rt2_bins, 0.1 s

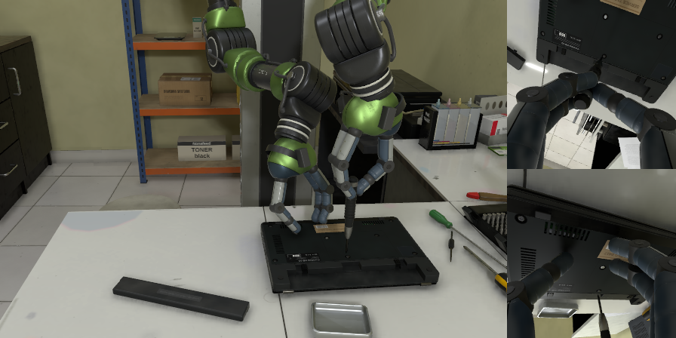R 636 -34 44, 24 25 -94, -45 88 11, 35, tips 0 -27 145, 12 25 147, -12 25 146. L 721 20 149, 10 -18 -98, -23 95 -19, 0, tips 0 9 142, 12 -3 144, -12 -12 147. Camera 1342 -179 455, -91 6 -40, 7 100 1

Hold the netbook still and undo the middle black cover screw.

0 128 128 128 128 128 128 172 128 128 128 128 128 128 128 128 128 128 128 128 128 129 85 255 128 128 128 128 128 128 128 128 128
